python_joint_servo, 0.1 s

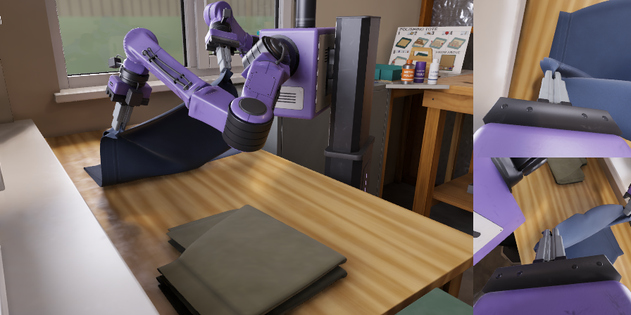R joints 88 9 112 110 89 85 -70, 243 158 1071, -41 54 -73, 60 77 22, 4. L joints 137 121 63 132 34 114 -51, 380 480 954, 41 9 -91, -36 -90 -25, 4. Torso joints 687. Base. Camera -340 1175 1188, 45 -83 -33, -88 -47 -2
right.servo_j([1.537, 0.165, 1.948, 1.919, 1.560, 1.490, -1.217])
right.gripper.move(0.004)
left.servo_j([2.391, 2.110, 1.099, 2.295, 0.590, 1.997, -0.883])
left.gripper.move(0.004)
torso.move(0.687)
base.move(0.000, 0.000, 0.000)

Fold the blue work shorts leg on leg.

right.servo_j([1.533, 0.190, 1.957, 1.970, 1.548, 1.474, -1.160])
right.gripper.move(0.005)
left.servo_j([2.398, 2.099, 1.083, 2.311, 0.600, 1.991, -0.873])
left.gripper.move(0.000)
base.move(0.007, 0.000, 0.015)
